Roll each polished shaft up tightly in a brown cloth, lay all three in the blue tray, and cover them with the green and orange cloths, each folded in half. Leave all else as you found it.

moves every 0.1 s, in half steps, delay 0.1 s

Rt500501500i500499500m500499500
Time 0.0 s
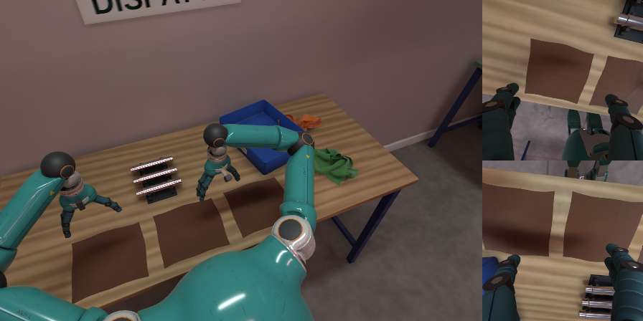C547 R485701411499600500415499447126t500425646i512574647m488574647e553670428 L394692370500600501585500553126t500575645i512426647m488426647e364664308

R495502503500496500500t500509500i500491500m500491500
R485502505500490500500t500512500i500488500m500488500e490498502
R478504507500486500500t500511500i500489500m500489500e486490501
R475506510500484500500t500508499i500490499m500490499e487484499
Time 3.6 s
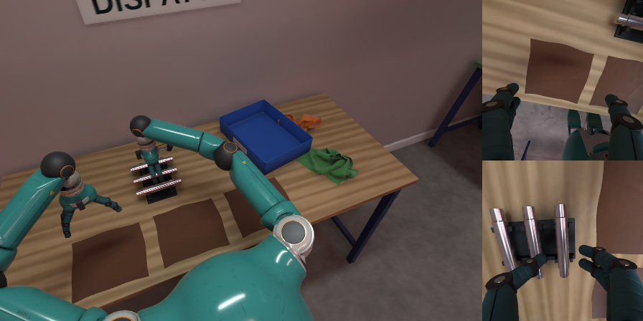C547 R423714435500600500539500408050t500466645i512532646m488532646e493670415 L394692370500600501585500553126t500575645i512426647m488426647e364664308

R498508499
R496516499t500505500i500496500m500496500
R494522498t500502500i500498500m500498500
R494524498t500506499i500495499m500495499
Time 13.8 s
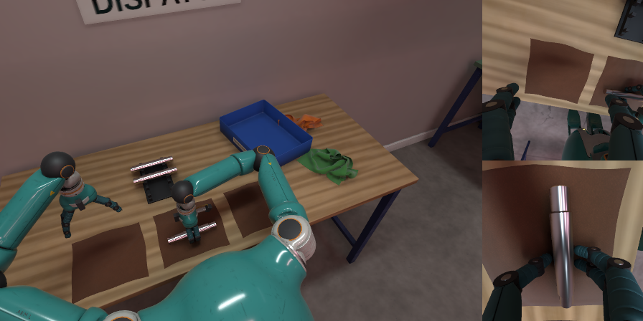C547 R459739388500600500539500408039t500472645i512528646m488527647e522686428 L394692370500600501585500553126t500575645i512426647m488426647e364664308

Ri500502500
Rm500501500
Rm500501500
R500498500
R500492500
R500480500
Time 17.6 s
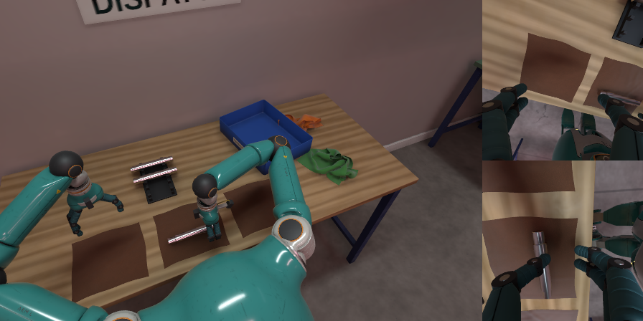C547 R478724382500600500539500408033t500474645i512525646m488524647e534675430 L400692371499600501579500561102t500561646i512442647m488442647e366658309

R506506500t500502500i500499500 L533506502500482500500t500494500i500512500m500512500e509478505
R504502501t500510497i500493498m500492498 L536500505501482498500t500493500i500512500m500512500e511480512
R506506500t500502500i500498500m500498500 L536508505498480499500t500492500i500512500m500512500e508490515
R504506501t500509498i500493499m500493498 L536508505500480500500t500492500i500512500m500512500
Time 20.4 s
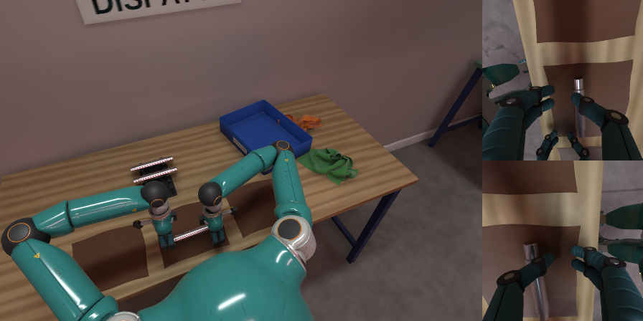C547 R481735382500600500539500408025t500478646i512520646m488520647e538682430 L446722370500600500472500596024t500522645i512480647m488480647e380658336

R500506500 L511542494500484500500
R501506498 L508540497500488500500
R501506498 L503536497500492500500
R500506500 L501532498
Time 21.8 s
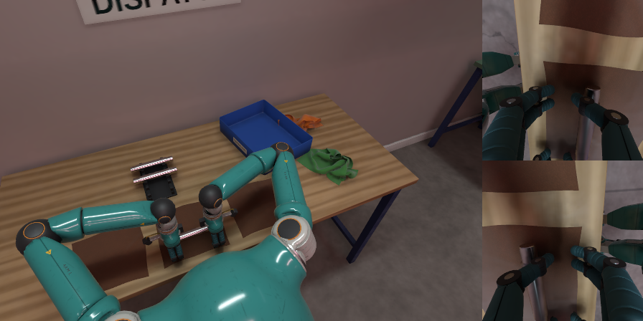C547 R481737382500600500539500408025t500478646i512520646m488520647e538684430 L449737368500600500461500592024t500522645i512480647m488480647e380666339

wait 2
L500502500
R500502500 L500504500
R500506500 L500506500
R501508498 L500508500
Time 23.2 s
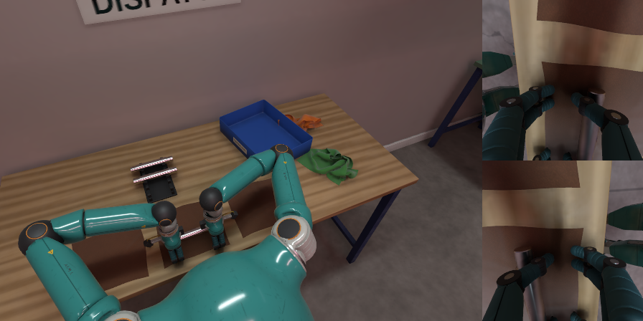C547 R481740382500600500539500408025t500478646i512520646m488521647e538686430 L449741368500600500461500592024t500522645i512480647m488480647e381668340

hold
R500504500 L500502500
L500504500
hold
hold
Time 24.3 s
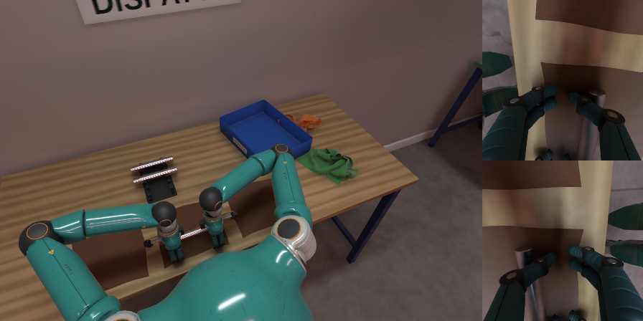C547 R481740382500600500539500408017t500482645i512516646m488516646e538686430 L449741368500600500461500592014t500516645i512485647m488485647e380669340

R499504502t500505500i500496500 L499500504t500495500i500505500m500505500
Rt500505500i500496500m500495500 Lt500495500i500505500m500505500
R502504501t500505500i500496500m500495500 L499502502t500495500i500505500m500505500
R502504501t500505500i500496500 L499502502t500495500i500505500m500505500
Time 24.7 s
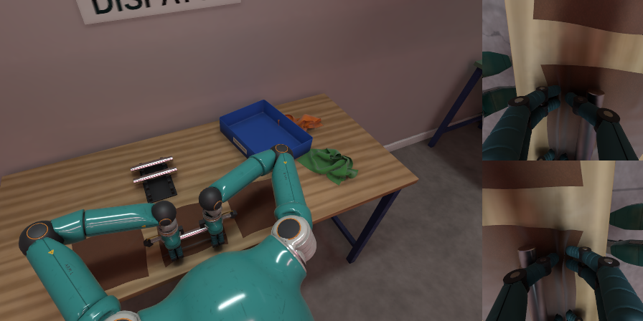C547 R480740383500600500539500408008t500487646i512512646m488511646e538686430 L448741369500600500461500592003t500511646i512490647m488490647e380669340

Rt500505500i500495500m500495500 Lt500495500i500505500m500505500
R500506503t500506500i500495500m500495500 L499502502t500495500i500506500m500505500
Rt500500499i500495500m500495500 Lt500494500i500506500m500506500
Ri500499500m500495500 L499504502t500497499i500503499m500502499
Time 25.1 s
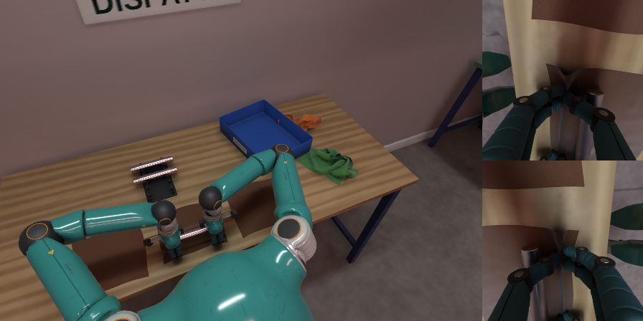C547 R480740383500600500539500408000t500490646i512509647m488506647e538686430 L448741370500600500461500592000t500508647i512494648m488495647e380669340

R500506503t500503499i500498499m500499500 Lt500492496i500507497m500506497
Rt500508498i500496498m500498498 Lt500489495i500509496m500508496
Rt500510497i500494498m500497498 L497504503m500508497
R500506503
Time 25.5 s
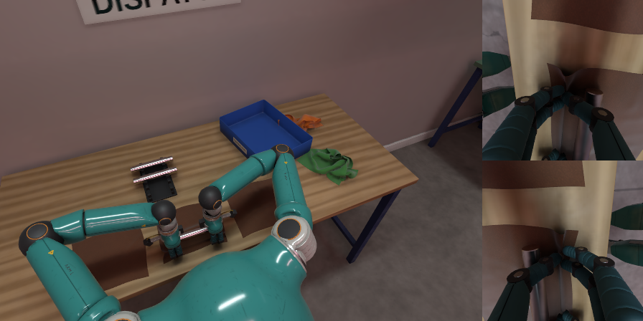C547 R480740384500600500539500408000t500491646i512509647m488504646e538686430 L448741370500600500461500592000t500507646i512494648m488496647e380669340

L499504502
hold
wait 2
R502500501t500514493i500491495m500489495 L499500502t500482491i500515493m500514494
R502496501t500524485i500482490m500481489 L499496502t500472482i500524487m500522488
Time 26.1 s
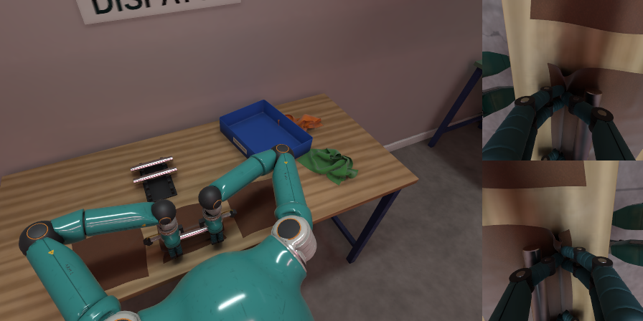C547 R480740384500600500539500408000t500493645i512506646m488504646e539686430 L448741370500600500461500592000t500507647i512494648m488496647e380669340

R499492502t500531478i500476486m500475485 L499492502t500465475i500530482m500528483
R500488500t500531478m500475485 L498488499
R502488501t500530479 L497488500t500465475
R500488503 L499488502m500527483
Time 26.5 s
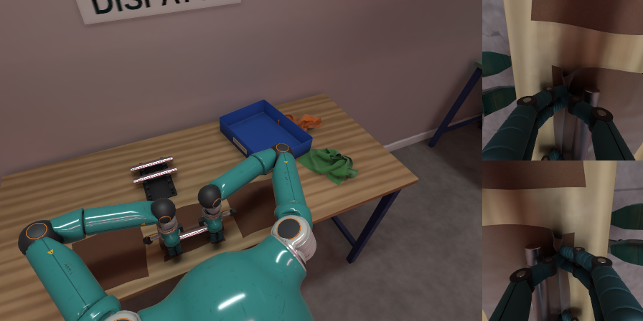C547 R480739384500600500539500408000t500495644i512504645m488503645e538685430 L448739370500600500461500592000t500506646i512498646m488497647e380668340

R499486504 L497486503
R499486504 L497486503
R499486507 L498486506
R498486509 L496488507
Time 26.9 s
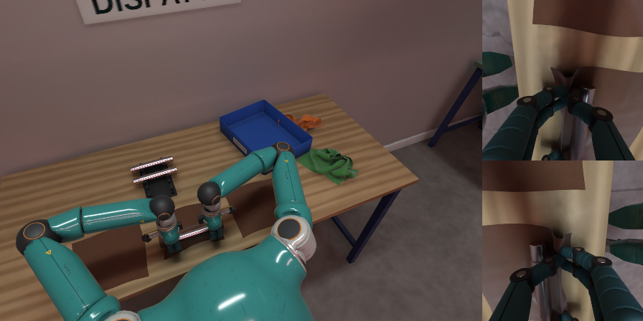C547 R480736385500600500539500408000t500495644i512504645m488503645e539683430 L448736371500600500462500592000t500506646i512498646m488497647e380666339

R496488510 L495488509
R496490510 L494490510
R498492511 L494490510
R498492511 L494492510
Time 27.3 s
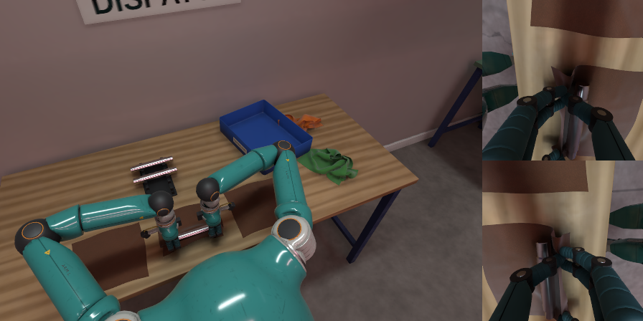C547 R479733386500600500539500408000t500495644i512504645m488503645e539682430 L447734373500600500461500592000t500506646i512498646m488497647e380665339

R495494512 L495494509
R495494512 L495496509
R498496509 L495496509
R498498509 L496498507
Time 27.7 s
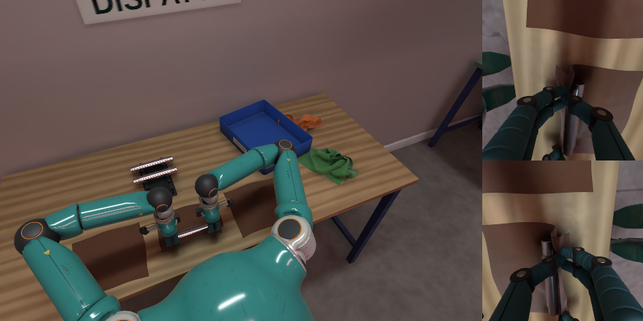C547 R478732389500600500539500408000t500495644i512503645m488503645e540681430 L446732375500600500461500592000t500506646i512498646m488497647e381664339

L499500504
L499500502
R502500501
hold
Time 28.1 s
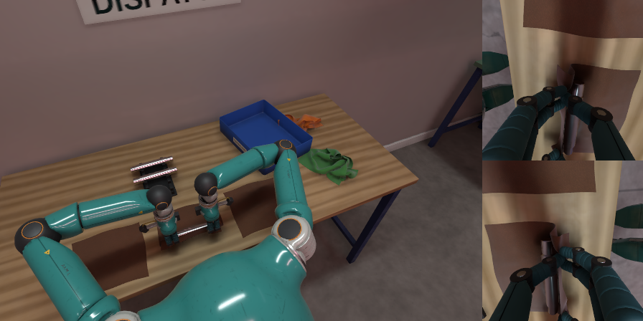C547 R477732390500600500539500408000t500495644i512503645m488503645e540681430 L446732376500600500461500592000t500505646i512498646m488498647e381664339

hold
R502500501
hold
hold
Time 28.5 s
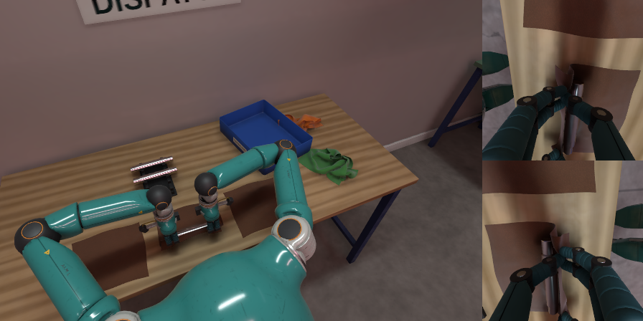C547 R477732390500600500539500408000t500495644i512503645m488503645e540681430 L446732376500600500461500592000t500505646i512498646m488498647e381664339

hold
hold
hold
hold
hold
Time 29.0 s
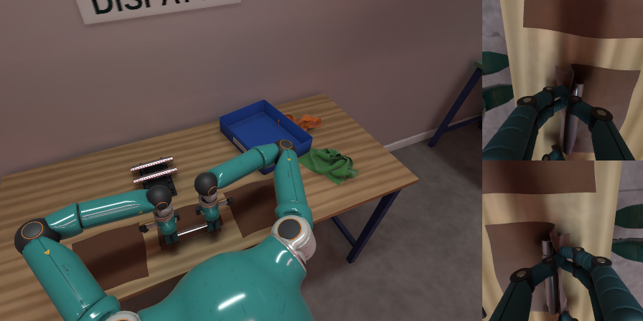C547 R477731390500600500539500408000t500495644i512503645m488503645e540681430 L446732376500600500461500592000t500505646i512498646m488498647e381664339

hold
hold
hold
hold
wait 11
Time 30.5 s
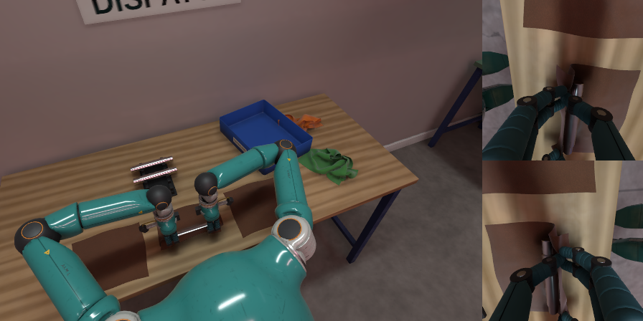C547 R477731390500600500539500408000t500495644i512503645m488503645e540681430 L446732376500600500461500592000t500505646i512498646m488498647e381664339

hold
hold
hold
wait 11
R499500504498500499500 L497500503497500497500
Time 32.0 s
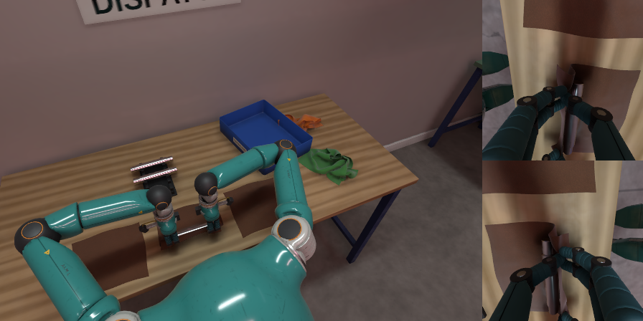C547 R477731390500600500539500408000t500495644i512503645m488503645e540681430 L446732376500600500461500592000t500505646i512498646m488498647e381664339

R499500507494500498500 L496500507494500498500
R496500510493500496500 L495500509491500498500
R497500513491500495500 L495500509490500496500
R497500513488500495500 L495500512488500495500
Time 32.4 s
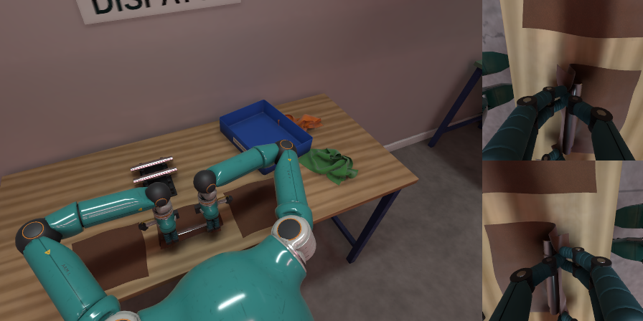C547 R477731391502600496539495408000t500495644i512503645m488503645e540681430 L445732377502600495461505592000t500505646i512498646m488498647e381665340

R497500513488500495500 L495500512488500495500
R497500513488500495500 L495500512488500495500
R495500514487500494500 L494502513487500494500
R495500514487500494500 L494502513487500494500
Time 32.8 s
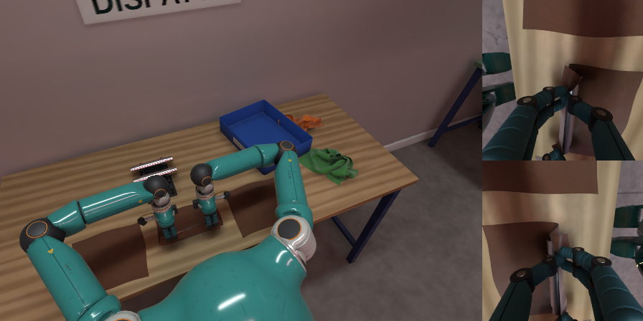C547 R476731393506599487539485409000t500495644i512503645m488503645e541683430 L444731380506599487462515591000t500505646i512498646m488498647e382668341

R495502514487500494500 L494502513487500494500
R495502514487500494500 L494502513487500494500
R495502514487500494500 L492502512486500495500
R495502514487500494500 L492504512486500495500
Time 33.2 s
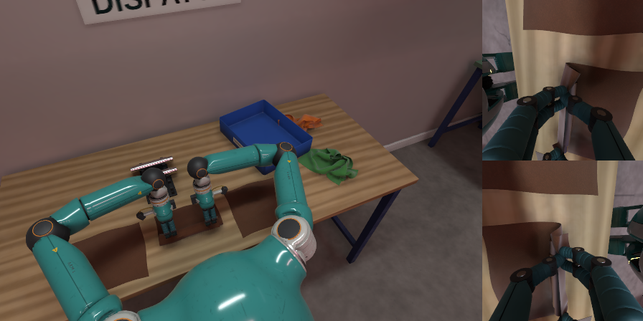C547 R475731396510597477538475411000t500495644i512503645m488503645e540684430 L443732383510597477463525589000t500505646i512498646m488499646e384670344

R497504513487500494500 L494506510486500495500
R495504512487500497500 L495506512487500494500t500481485i500516490m500515491
R495502512488500495500 L495502512488500495500t500483486i500514491
R495502509490502496500 L496502510490500496500t500483486i500515491
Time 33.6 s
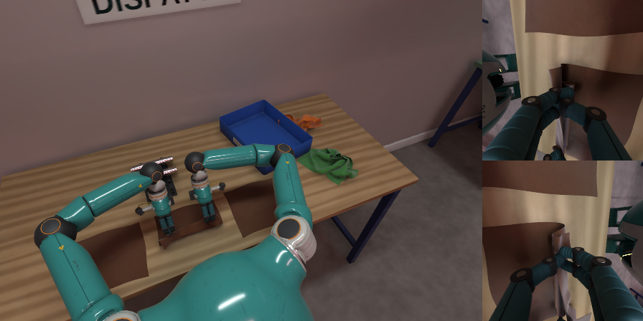C547 R474732399514594467537465414000t500495644i512503645m488503645e539686430 L442732385514593467464536586000t500490638i512508641m488509641e386673346

R495504509490500496500 L498504509491500495500t500483488i500516490m500516490
R496504507493500496500 L499504507493500496500t500516508i500487505m500487505
R498504506493500496500 L498502506494500498500
L499502504
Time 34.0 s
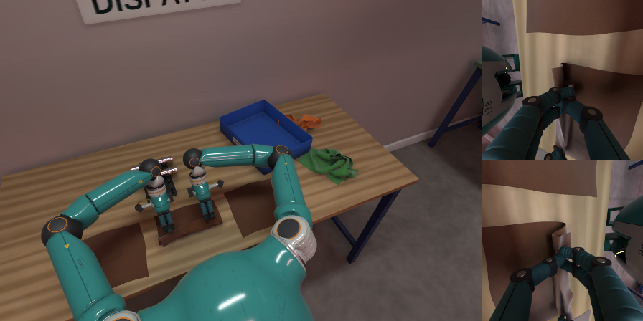C547 R473732400516591461535458417000t500495644i512503645m488503645e537688430 L441733387517591461465542584000t500491639i512506643m488506643e388675348

R499500502 Li500491504
L500500500m500491504
Lt500514506i500491504
Lm500490504
Lm500490504
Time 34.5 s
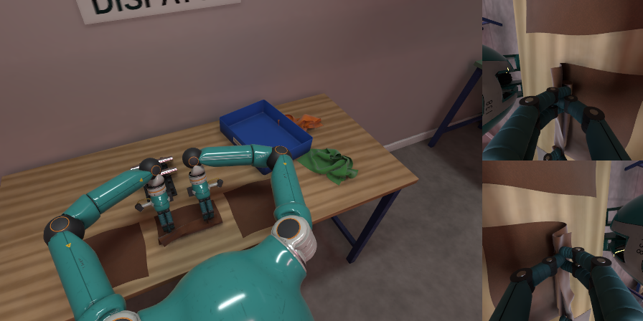C547 R473733401517590460535456417000t500495644i512503645m488503645e537688430 L441733387517590460465543583000t500492638i512505643m488505643e388675348

Lt500514506i500490504
Lt500515506
Lm500489505
hold
Li500489505
hold
Lt500515506
Lm500488506
Li500488506
Lm500487506
Lt500514506
Lt500514505
Li500487505
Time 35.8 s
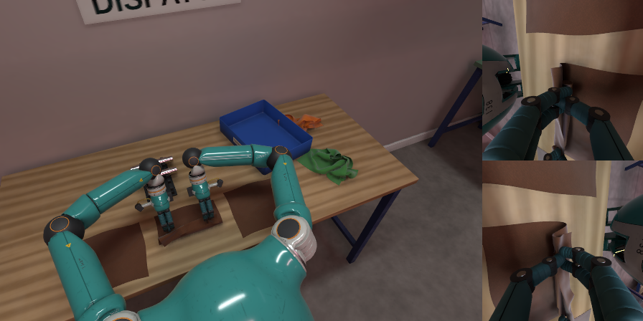C547 R473733401517590460535456417000t500495644i512503645m488503645e537688430 L441733387517590460465543583000t500495637i512507643m488507643e388675348

Lt500514505
Lt500514505
Lt500514505i500486506
Lt500514505
Lt500514505
hold
Lt500514505
hold
Lt500513505i500486507
Lt500513504m500486507
hold
Li500485506
Lt500513504m500484507
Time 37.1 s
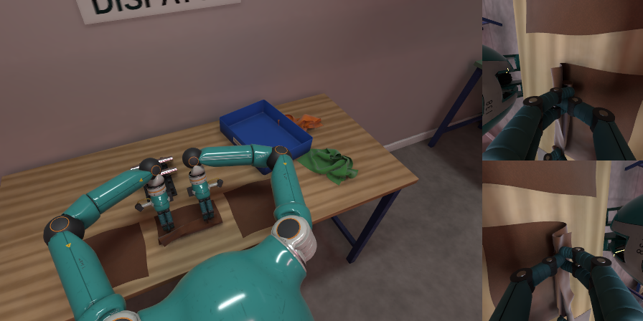C547 R473733401517590460535456417000t500495644i512503645m488503645e537688430 L441733387517590460465543583000t500497636i512509642m488510642e388675348

Lt500510503i500486506m500486506
hold
Lt500533510i500484507m500484507
Lt500572506i500485506m500485506
hold
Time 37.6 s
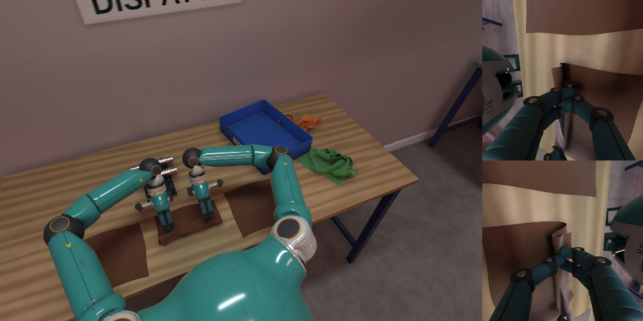C547 R473733401517590460535456417000t500495644i512503645m488503645e537688430 L441733387517590460465543583000t500510640i512509642m488509642e388675348

hold
Lt500512498i500505499m500505499
Lt500480502i500518491m500518491
Lt500461501i500527484m500527484
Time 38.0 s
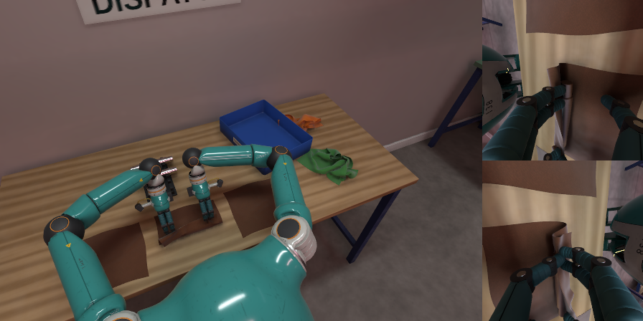C547 R473733401517590460535456417000t500495644i512503645m488503645e537688430 L441733387517590460465543583041t500561644i512503645m488503645e388675348

Lt500464499
Lt500511498i500487507m500487507
Lt500515499
Lt500507500i500476512m500476512
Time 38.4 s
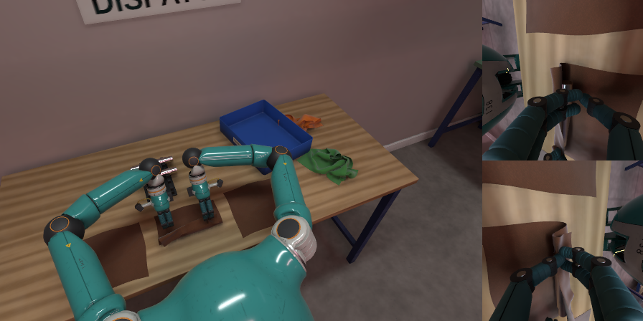C547 R473733401517590460535456417000t500495644i512503645m488503645e537688430 L441733387517590460465543583022t500547645i512508643m488508643e388675348

Lt500498500i500488504m500488504
Lt500499500
Lt500499500i500502500m500502500
Lt500496500
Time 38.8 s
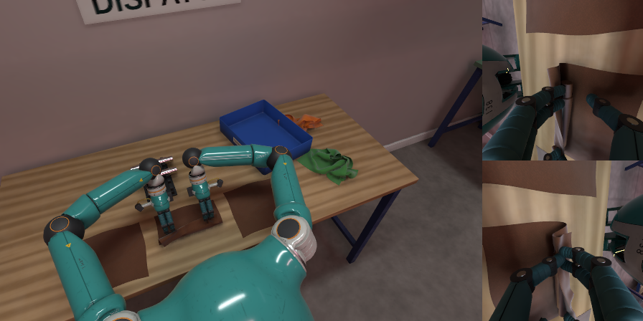C547 R473733401517590460535456417000t500495644i512503645m488503645e537688430 L441733387517590460465543583032t500546645i512497647m488497647e388675348

Lt500495501
Lt500494501
Lt500495501
Lt500495500
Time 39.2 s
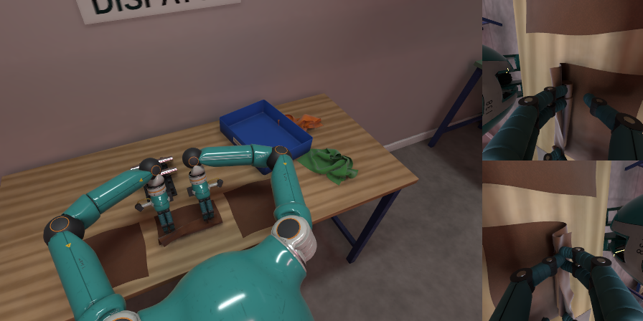C547 R473733401517590460535456417000t500495644i512503645m488503645e537688430 L441733387517590460465543583022t500539646i512499647m488500647e388675348

Lt500495500
Lt500495500
Lt500495500
Lt500495500
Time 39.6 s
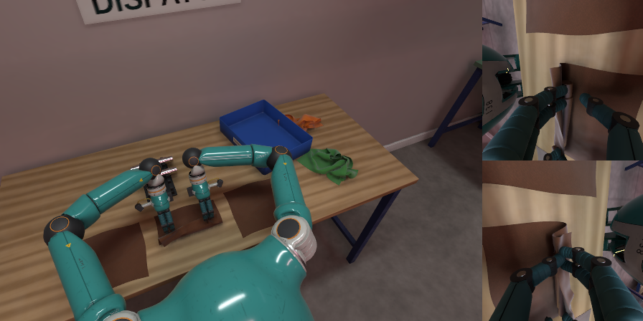C547 R473733401517590460535456417000t500495644i512503645m488503645e537688430 L441733387517590460465543583017t500533646i512500647m488500647e388675348

Lt500494500
Lt500494500
Lt500494500
Lt500494500
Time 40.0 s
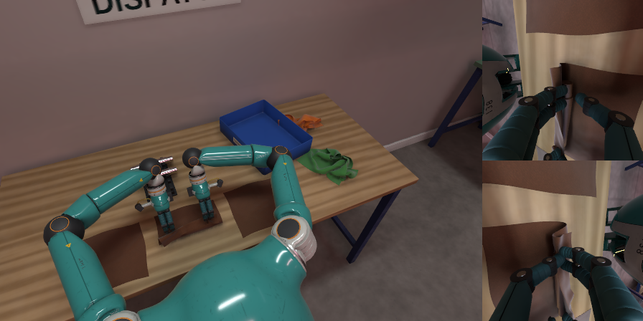C547 R473733401517590460535456417000t500495644i512503645m488503645e537688430 L441733387517590460465543583011t500528646i512500647m488500647e388675348

Lt500494500
Lt500494500
Lt500494500
Lt500494500
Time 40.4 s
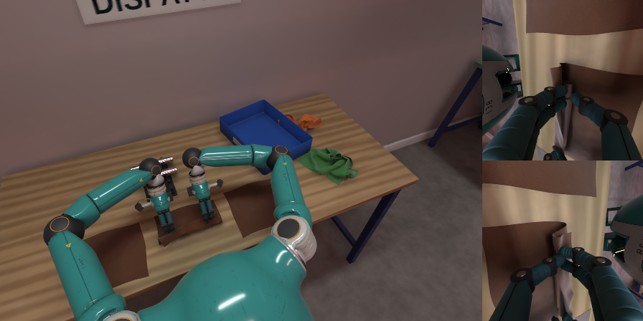C547 R473733401517590460535456417000t500495644i512503645m488503645e537688430 L441733387517590460465543583003t500520646i512500647m488500647e388675348

Lt500494500
Lt500494500
Lt500494500
Lt500494500i500498500m500498500
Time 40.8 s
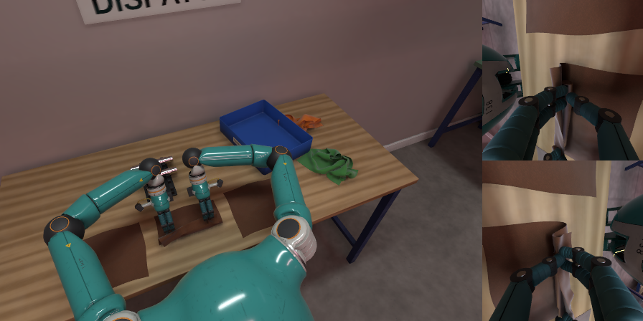C547 R473733401517590460535456417000t500495644i512503645m488503645e537688430 L441733387517590460465543583000t500513646i512500647m488500647e388675348

L500496500t500504500i500485500m500485500
L500488500503500503500t500514500i500477500m500477500
L501482498506500502500t500523500i500473500m500472500
L501480498507500504500t500526500i500471500m500471500
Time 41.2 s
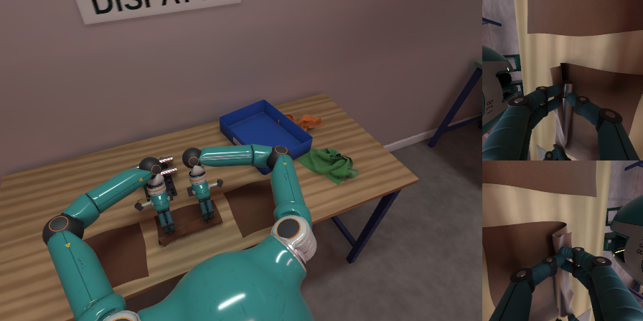C547 R473733401517590460535456417000t500495644i512503645m488503645e537688430 L441731387516591462465541584025t500523646i512481647m488481647e388673348

L500480500507500504500t500527500i500470500m500470500
L500480500509500502500t500528499i500470499m500470499
L500484500509500502500t500525499i500470499m500471499
L500488500510500504500t500529499i500476500m500472499
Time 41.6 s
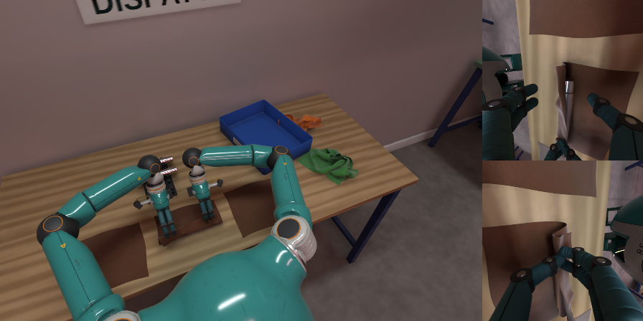C547 R473733401517590460535456417000t500495644i512503645m488503645e537688430 L441727387514594468464535586093t500556646i512445647m488445647e387670346

L501490498509500505500t500519500e495478490
L501490498509500505500t500512499i500489500
L501492498510500504500m500497500
L501492498512500505500t500501499
